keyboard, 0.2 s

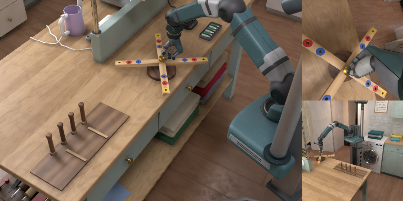R 73 1264 1553, -61 79 2, 79 61 0, 1, tips 16 35 124, 16 59 125, 7 44 70. Camera 1358, 0 71 71, 100 -1 0

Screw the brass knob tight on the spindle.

> a1 r1 s5 e22 x1 thumb -1 -4 1 index -1 5 1
